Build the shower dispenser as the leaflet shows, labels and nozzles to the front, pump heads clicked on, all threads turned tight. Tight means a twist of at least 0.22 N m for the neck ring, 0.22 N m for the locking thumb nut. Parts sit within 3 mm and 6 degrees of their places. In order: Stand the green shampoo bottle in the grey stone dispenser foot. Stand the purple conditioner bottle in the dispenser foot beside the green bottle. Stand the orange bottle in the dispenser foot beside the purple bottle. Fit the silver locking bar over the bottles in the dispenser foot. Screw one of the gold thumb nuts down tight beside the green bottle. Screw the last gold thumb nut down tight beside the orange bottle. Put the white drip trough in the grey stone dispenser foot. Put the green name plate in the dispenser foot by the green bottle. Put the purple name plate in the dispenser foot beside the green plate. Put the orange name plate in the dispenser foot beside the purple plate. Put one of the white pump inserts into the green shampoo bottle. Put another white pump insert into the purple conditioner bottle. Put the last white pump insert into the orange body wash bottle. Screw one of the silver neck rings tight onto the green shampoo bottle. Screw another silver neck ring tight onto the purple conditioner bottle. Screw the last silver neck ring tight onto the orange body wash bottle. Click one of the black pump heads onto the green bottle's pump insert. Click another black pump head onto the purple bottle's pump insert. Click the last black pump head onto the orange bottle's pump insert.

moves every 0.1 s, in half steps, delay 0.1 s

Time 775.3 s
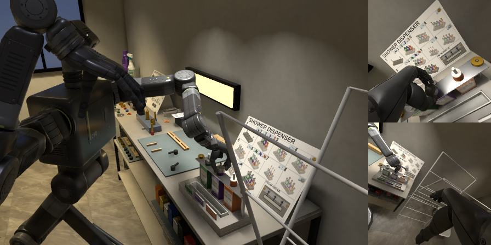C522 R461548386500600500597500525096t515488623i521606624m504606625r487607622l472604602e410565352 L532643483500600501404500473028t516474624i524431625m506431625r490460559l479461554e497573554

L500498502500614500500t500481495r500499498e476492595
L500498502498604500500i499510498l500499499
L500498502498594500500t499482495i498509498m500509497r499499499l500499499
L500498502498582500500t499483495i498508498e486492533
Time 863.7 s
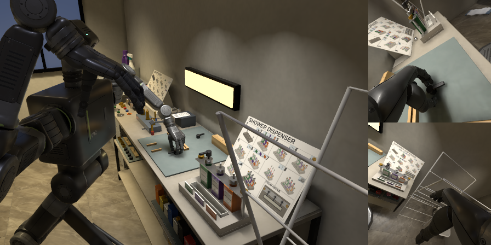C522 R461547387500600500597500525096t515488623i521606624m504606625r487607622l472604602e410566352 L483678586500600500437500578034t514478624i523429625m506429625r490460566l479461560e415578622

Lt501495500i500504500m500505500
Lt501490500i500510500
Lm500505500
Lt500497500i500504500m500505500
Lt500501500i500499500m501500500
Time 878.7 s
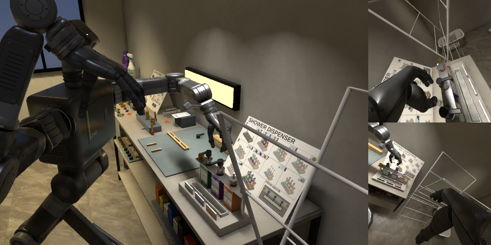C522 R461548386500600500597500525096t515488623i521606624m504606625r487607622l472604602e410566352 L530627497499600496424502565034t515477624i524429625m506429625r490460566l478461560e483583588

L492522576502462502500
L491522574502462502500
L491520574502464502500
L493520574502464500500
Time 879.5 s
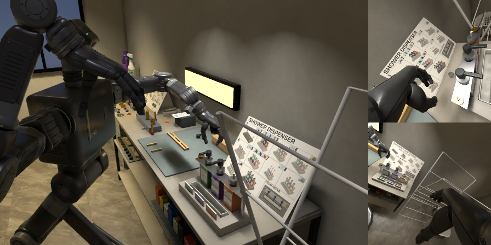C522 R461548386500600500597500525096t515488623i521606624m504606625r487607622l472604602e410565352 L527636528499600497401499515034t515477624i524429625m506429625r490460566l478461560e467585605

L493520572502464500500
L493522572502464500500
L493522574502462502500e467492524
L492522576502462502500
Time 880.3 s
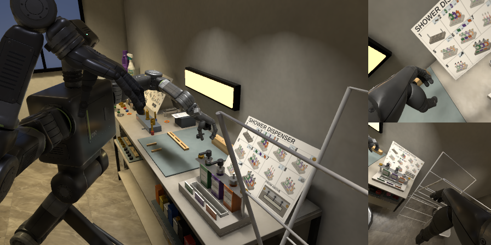C522 R461548386500600500597500525096t515488623i521606624m504606625r487607622l472604602e410565352 L523645560500600498408499461034t515477624i524429625m506429625r490460566l478461560e453585614

L493522572500462502500
L493520572502464500500
L493520574502464500500
L493520574502462500500
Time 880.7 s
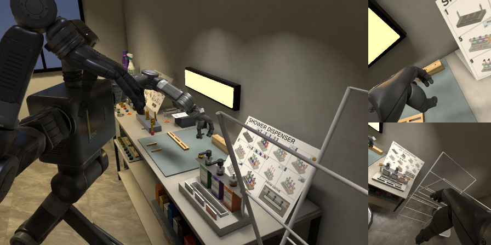C522 R461548387500600500597500525096t515488623i521606624m504606625r487607622l472604602e410565352 L522650575500600498422498437034t515477624i524429625m506429625r490460566l478461560e448584616

L493522574502462500500
L493522572502464500500
L493520572502464502500
L493520574500462502500
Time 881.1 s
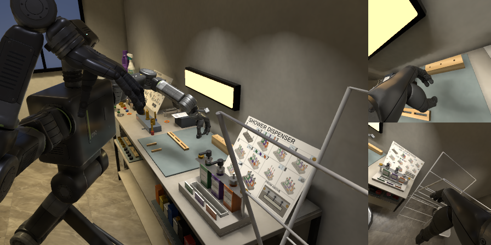C522 R461548387500600500597500525096t515488623i521606624m504606625r487607622l472604602e410565352 L520655591500600499442499418034t515477624i524429625m506429625r490460566l478461560e445584617

L495520572500462500500
L495520572502462500500
L493520572502464500500
L493520572502464500500
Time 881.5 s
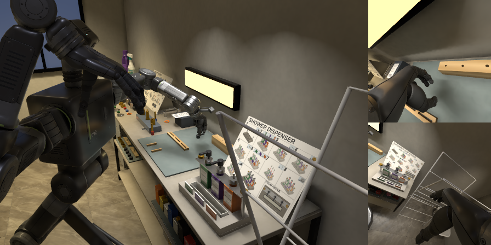C522 R461548387500600500597500525096t515488623i521606624m504606625r487607622l472604602e410565352 L519660607500600499467499406034t515477624i524429625m506429625r490460566l478461560e444584618

L493522574502462500500
L493520570502464500500
L493520570500464500500
L493520572500462500500
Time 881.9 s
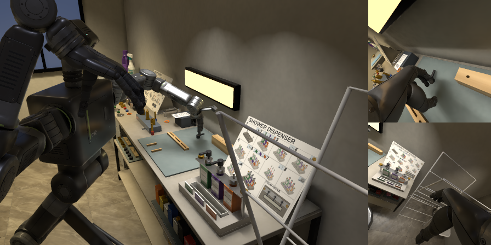C522 R461548387500600500597500525096t515488623i521606624m504606625r487607622l472604602e410565352 L517664622500600499494499400034t515477624i524429625m506429625r490460566l478461560e445585617

L495520570502464500500
L495522558502470500500e522506491
L496524540502480500500
L499514522502488498500
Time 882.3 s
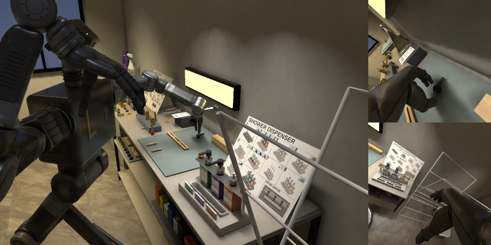C522 R461547387500600500597500525096t515488623i521606624m504606625r487607622l472604602e410565352 L516670635500600500516500401034t515477624i524429625m506429625r490460566l478461560e449587616

hold
L500496498500500500500
hold
hold
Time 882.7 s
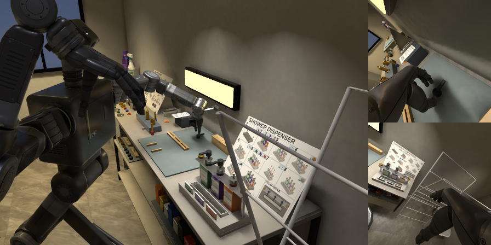C522 R461548387500600500597500525096t515488623i521606624m504606625r487607622l472604602e410565352 L516670636500600500518500402034t515477624i524429625m506429625r490460566l478461560e449587615

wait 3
L500498498
hold
hold
L500514498
L500532498
L500538498
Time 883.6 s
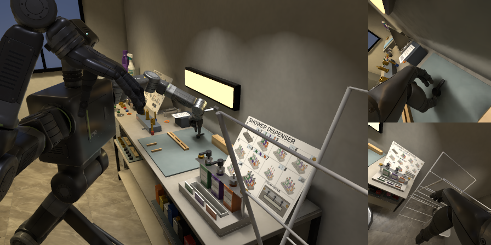C522 R461548387500600500597500525096t515488623i521606624m504606625r487607622l472604602e410565352 L516674636500600500518500402034t515477624i524429625m506429625r490460566l478461560e451588615

L500532500
L498518500
hold
hold
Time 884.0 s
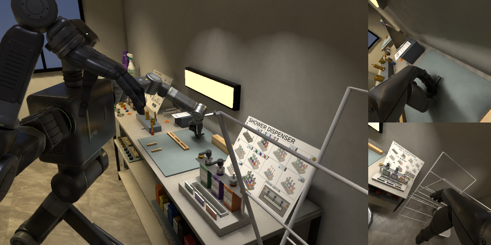C522 R461548387500600500597500525096t515488623i521606624m504606625r487607622l472604602e410565352 L516678636500600500518500402034t515477624i524429625m506429625r490460566l478461560e452590614

L500498498t500499501i500502500m500503500
Lt500493501i500508500m500505500
Lt500490500i500510500m500505500
Lt500494500i500505500m500505500
Lt500496500i500503500m500505500
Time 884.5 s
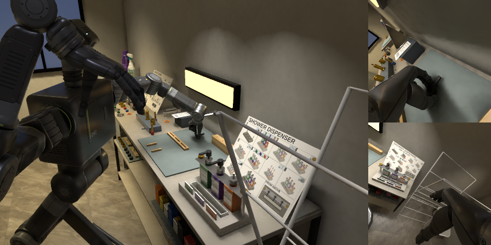C522 R461548387500600500597500525096t515488623i521606624m504606625r487607622l472604602e410565352 L516678636500600500518500402021t515471625i524436626m506434626r490460566l478461560e452590614

Lt501489497i499505498m500505498r500500499l501499499
Lt503478491i498511496m500509495r500500497l501500497
Lt502481493i498509497m500507496l501500497
L500496500t502484494m500506497r500500497l501500497
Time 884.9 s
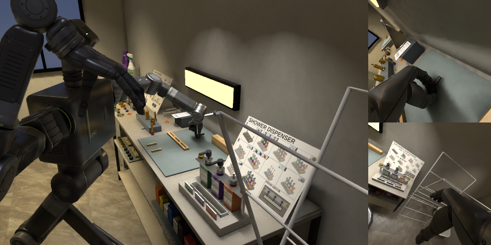C522 R461548387500600500597500525096t515488623i521606624m504606625r487607622l472604602e410565352 L516678636500600500518500402016t515468624i524437625m506437624r490460564l479461558e452590614

L500490500t502481493i498512496m499508496r500500497l501500497
L500482498t502480493
L500478498m500508497r500500497l500500498
L500478500l500500498
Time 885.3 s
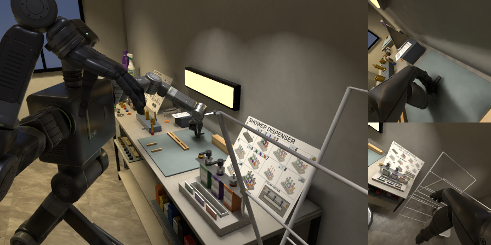C522 R461548387500600500597500525096t515488623i521606624m504606625r487607622l472604602e410565352 L516676636500600500518500402016t515468624i523437625m505437624r491460561l480461554e451589614

L500478500t503480493r499499497l500499498
L500480498
L500486498
Lr500499498l500499499
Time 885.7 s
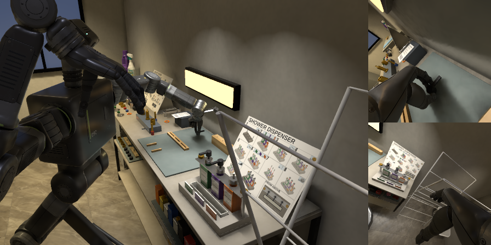C522 R461548387500600500597500525096t515488623i521606624m504606625r487607622l472604602e410565352 L516672636500600500518500402016t515468624i523437625m506437624r490459558l479460552e450588615

hold
hold
L509490478500510500500r500498499l500499499
L518480459500522500500
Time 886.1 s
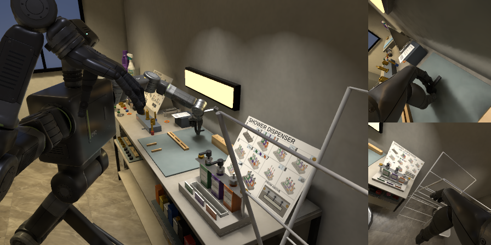C522 R461548387500600500597500525096t515488623i521606624m504606625r487607622l472604602e410565352 L516672635500600500517500401016t515468624i523437625m506437624r490458556l478459551e450588615

L523472443500532500500
L525470437500536500500
L527470433500536502500
L527470431500536502500
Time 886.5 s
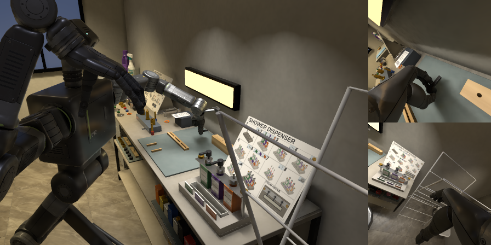C522 R461548387500600500597500525096t515488623i521606624m504606625r487607622l472604602e410565352 L521666623500600500493500400016t515468624i523437625m506437624r490457556l478458550e449586616

L527470431500538500500
L527470431498538500500
L525472433498538500500
L525472435500536500500
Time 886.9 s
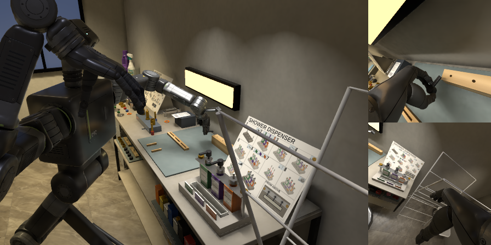C522 R461548387500600500597500525096t515488623i521606624m504606625r487607622l472604602e410565352 L527660609499600500467499406016t515468624i523437625m506437624r490457556l478458550e450586615

L525472433500536500500
L525472433498536500500
L523472433498538500500e514490495
L523472433498538500500e516492493
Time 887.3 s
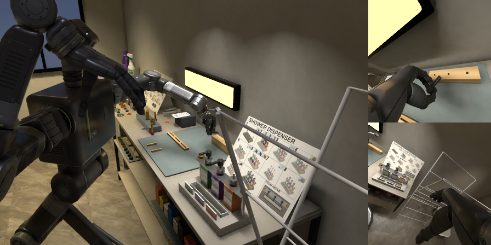C522 R461548387500600500597500525096t515488623i521606624m504606625r487607622l472604602e410565352 L532655595499600499442499418016t515468624i523437625m506437624r490457556l478458550e453585614

L521472433500536500500
L519476433500536502500
L519476435498536500500
L519476433498538500500
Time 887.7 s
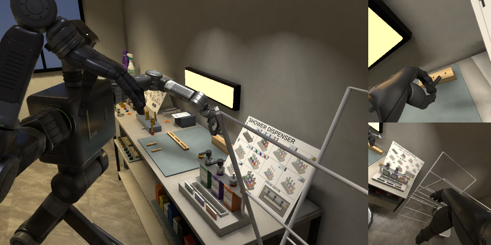C522 R461548387500600500597500525096t515488623i521606624m504606625r487607622l472604602e410565352 L537649580498600500422498437016t515468624i523437625m506437624r490457556l478458550e456585612

L519476433498536500500
L519476433498536500500
L517476433498538500500
L515476433498538500500
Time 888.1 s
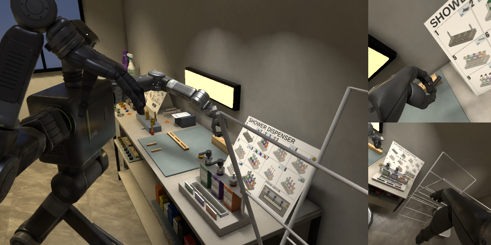C522 R461548386500600500597500525096t515488623i521606624m504606625r487607622l472604602e410566352 L541645566498600499408498461016t515468624i523437625m506437624r490457556l478458550e461585609

L515478431498536500500
L513480433498536500500e527492481
L513480433498538500500
L513480433498538500500
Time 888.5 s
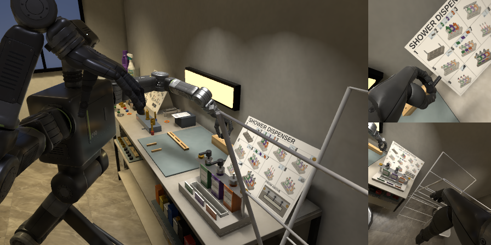C522 R461548386500600500597500525096t515488623i521606624m504606625r487607622l472604602e410565352 L544640551497600499401497487016t515468624i523437625m506437624r490457556l478458550e466584606

L511482432498536500500
L509482432498536500500
L507482432498536500500
L505484432498536500500
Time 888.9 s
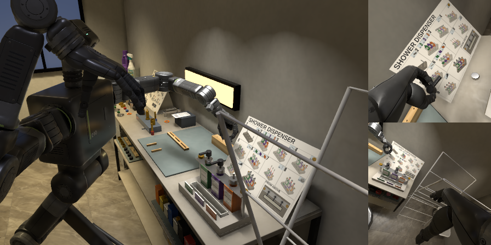C522 R461548386500600500597500525096t515488623i521606624m504606625r487607622l472604602e410565352 L546637537497600499401497515016t515468624i523437625m506437624r490457556l478458550e473584601

L503486430498538498500
L503488432498536500500
L499488432498536500500e530496467
L497490430498536500500e530496465
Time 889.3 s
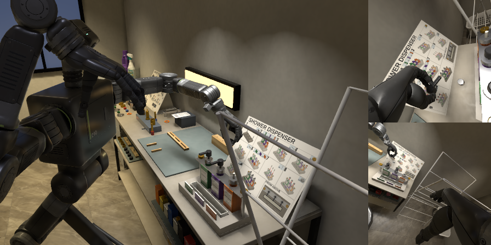C522 R461548386500600500597500525096t515488623i521606624m504606625r487607622l472604602e410565352 L547634522496600499409497541016t515468624i523437625m506437624r490457556l478458550e479584594

L495492430498538500500e530498463
L495492430496538500500e528502463
L493492432496536498500
L491494432498536500500
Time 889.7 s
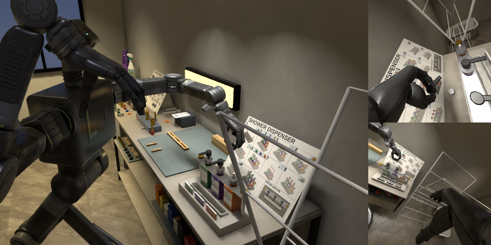C522 R461548386500600500597500525096t515488623i521606624m504606625r487607622l472604602e410565352 L546633506496600498424498564016t515468624i523437625m506437624r490457556l478458550e485585586

L491496430498538500500i498513495m499507497
L491494432498536500500
L491494430498536500500
L491494432496536498500m500507498
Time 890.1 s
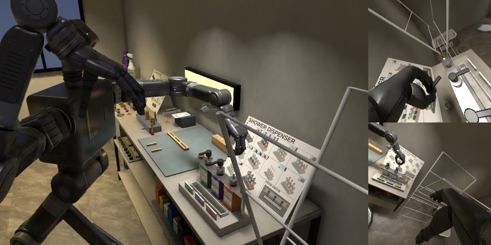C522 R461548386500600500597500525096t515488623i521606624m504606625r487607622l472604602e410565352 L545632491495600498444499583016t515468624i523437625m505437624r490457556l478458550e491586575

L491494432496536498500
L491496434498536500500t503477491i498514495m500508497e523502437
L491494430498538500500t503479492
L491494434498536500500t504476491i498515495m500509497
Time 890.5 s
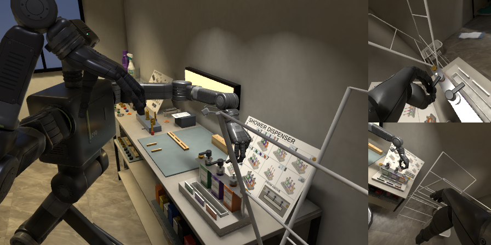C522 R461548386500600500597500525096t515488623i521606624m504606625r487607622l472604602e410565352 L543631476495600498468500595016t514468624i523437625m505437625r490457556l478458550e496588562

L491502444498530500500t504473489i498517494m500511496
L494510460498522498500t504471487i498518493m500511495
L497508480498512498500t504470487i497519493m500513495
L498500496t504477492i497515495m500510497
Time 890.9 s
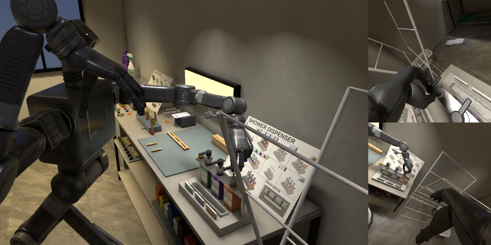C522 R461548386500600500597500525096t515488623i521606624m504606625r487607622l472604602e410565352 L542633465495600498488501599015t514467623i525438625m506437625r490457556l478458550e498590551

Lt504479493i497514495m500508497
hold
hold
hold
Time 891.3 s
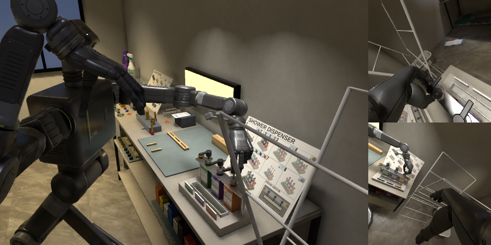C522 R461548386500600500597500525096t515488623i521606624m504606625r487607622l472604602e410565352 L542633464495600497489502599016t515468624i525438625m506438625r490457556l478458550e498590551

L498498504
hold
hold
L498498504
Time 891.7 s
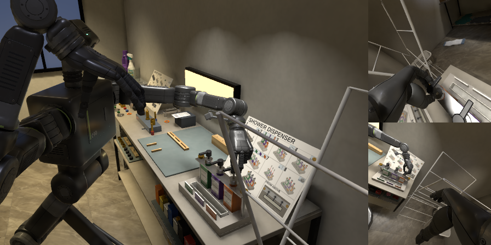C522 R461548386500600500597500525096t515488623i521606624m504606625r487607622l472604602e410565352 L542633465495600498488502599016t515468624i525438625m506438625r490457556l478458550e498590552

hold
hold
L498498502500500498500
L498498502502498496500
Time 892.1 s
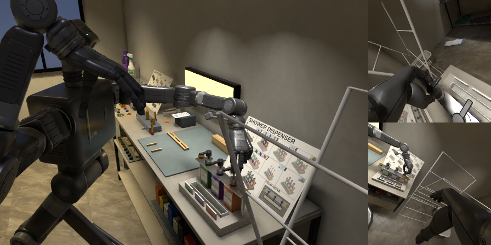C522 R461548386500600500597500525096t515488623i521606624m504606625r487607622l472604602e410565352 L542633465495600498488502599016t515468624i525438625m506438625r490457556l478458550e497590552

L498498502502496496500
L498498502500496494500
L498500502500498494500
L498502502502498494500
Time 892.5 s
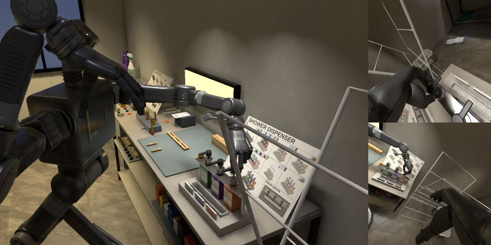C522 R461548386500600500597500525096t515488623i521606624m504606625r487607622l472604602e410565352 L542633465499600498486501599016t515468624i525438625m506438625r490457556l478458550e497589553

L500506504
L500508504
L500510504
L498508502
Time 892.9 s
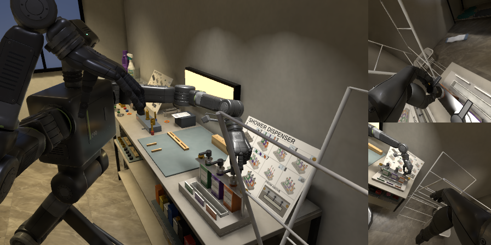C522 R461548386500600500597500525096t515488623i521606624m504606625r487607622l472604602e410565352 L542635465501600500486500599016t515468624i525438625m506438625r490457556l478458550e497590553

L498504502
Lt505478492i496514495
hold
hold
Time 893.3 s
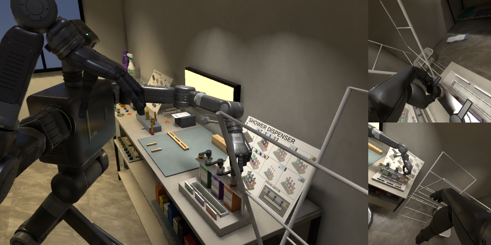C522 R461548386500600500597500525096t515488623i521606624m504606625r487607622l472604602e410565352 L542636465501600500486501599016t515468624i524438625m506438625r490457556l478458550e497590553

hold
L498498502500502500500
L498498502500504500500
L500500502500506500500
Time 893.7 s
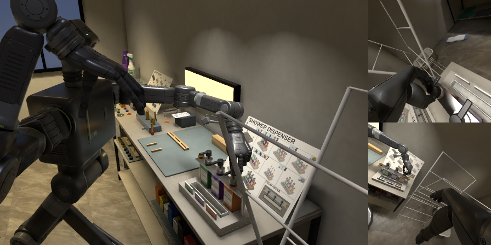C522 R461548386500600500597500525096t515488623i521606624m504606625r487607622l472604602e410565352 L542636465501600500487500599016t516469624i523437625m506438625r490457556l478458550e497591553

L498500502500506500500
L498506502
L498512502t502476491i498516494
L498516502t502473489i498517493m500509496
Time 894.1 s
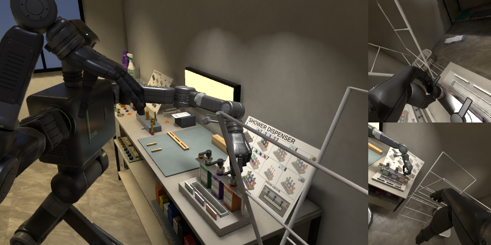C522 R461548386500600500597500525096t515488623i521606624m504606625r487607622l472604602e410565352 L542636465501600499490501599016t516469624i523438625m506438625r490457556l478458550e497591552

L498522504t503470487i497518493m500510496
L498528504t504468486i496518493m500511496e500506500
L498532504
Lt504468486i497516495m499513494
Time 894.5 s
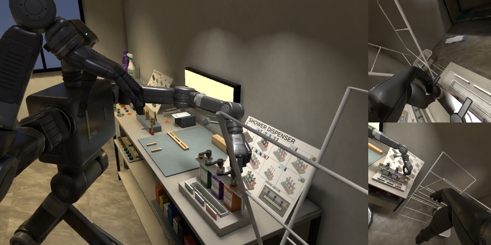C522 R461548386500600500597500525096t515488623i521606624m504606625r487607622l472604602e410566352 L542636465502600499489502599015t515468624i523438625m506438624r490457556l478458550e497591552

hold
hold
L500528504
L500516504
L500502504
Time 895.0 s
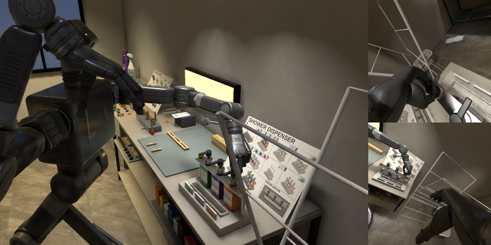C522 R461548386500600500597500525096t515488623i521606624m504606625r487607622l472604602e410566352 L542636465501600499490501599015t515468624i523438625m505438624r490457556l478458550e497591552

L500494502
L500488502
hold
Lt503472488i498516494m500512494
